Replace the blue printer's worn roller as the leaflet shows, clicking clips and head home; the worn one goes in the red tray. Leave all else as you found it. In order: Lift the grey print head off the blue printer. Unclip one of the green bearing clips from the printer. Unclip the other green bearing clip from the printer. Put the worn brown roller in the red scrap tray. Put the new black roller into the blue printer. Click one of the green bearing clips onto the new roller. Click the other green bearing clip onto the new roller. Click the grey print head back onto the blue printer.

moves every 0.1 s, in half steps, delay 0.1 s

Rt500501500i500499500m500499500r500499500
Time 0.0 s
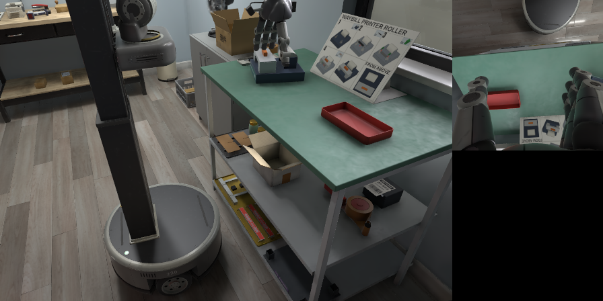C534 R539588520500600500472500596152t500408676i530590678m500590678r470590678e461463542

R499502516500506500500t500509500i500491500m500491500r500491500
R502506539500518500500t500512500i500488500m500488500r500488500
R504508561500528500500t500511499i500489499m500489499r500489499
R505508574500534500500t500508499i500490499m500490499r500490499
R504510580500536500500t500507500i500489500m500489500r500489500
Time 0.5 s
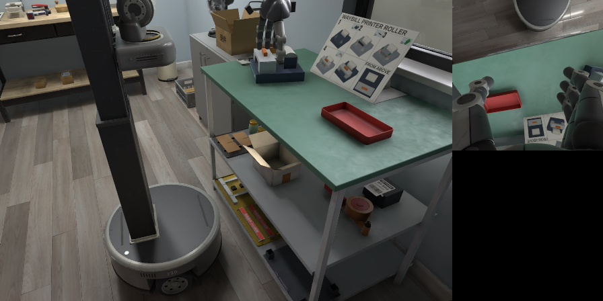C534 R540589530500600500488500599134t500420676i530577678m500577678r470577678e461463544

R502510579500536500500t500507500i500488500m500488500r500488500
R504510580500536500500t500507500i500488500m500488500r500488500
R504510580500536500500t500507500i500488500m500488500r500488500
R504510580502536500500t500508499i500488500m500488500r500488500
R504510580502536498500t500508499i500488500m500488500r500488500
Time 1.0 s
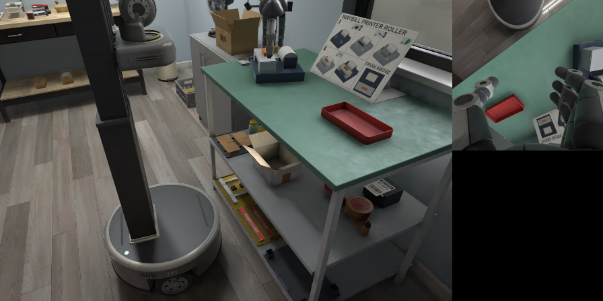C534 R541592552500600499523501597108t500429676i530560678m500560678r470560678e461464552

R504510580500534498500t500509499i500488500m500488500r500488500
R504510580500534500500t500510500i500488500m500488500r500488500
R504510580502536500500t500511500i500488500m500488500r500488500
R504510580502536500500t500511500i500488500m500488500r500488500
R504510580502536500500t500511500i500495500m500495500r500495500
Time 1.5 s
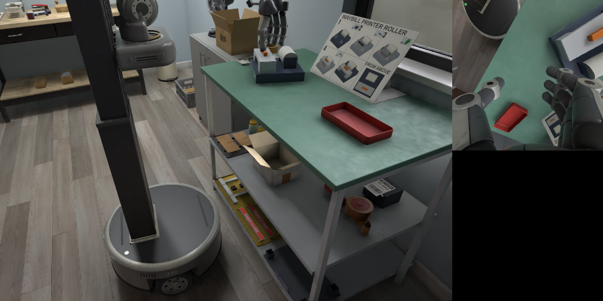C534 R542595575500600500556500583077t500442676i530542678m500542678r470542678e464466561

R504510580500536500500t500512500i500495500m500495500r500495500
R504510578500536498500t500512500e505516547
R504510578502536498500t500512500
R504510580502536500500t500503500i500497500m500497500r500497500
R504510580500536500500t500511498i500492499m500492499r500492499
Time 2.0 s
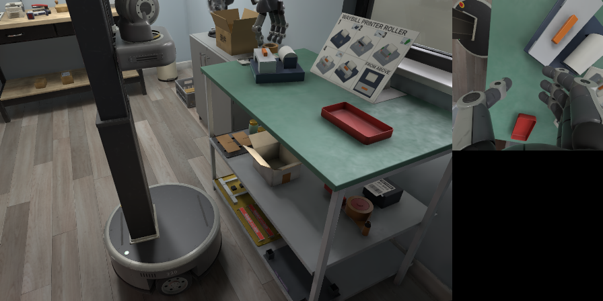C534 R543598597500600500581500558055t500458676i530536678m500536678r470536678e466471573

R504512580500536498500t500502500i500499500m500499500r500499500
R504510580500536498500t500511498i500496499m500496499r500496499
R504510578502536500500t500500501i500504500m500504500r500504500
R504510580502536500500
R505512574500532498500
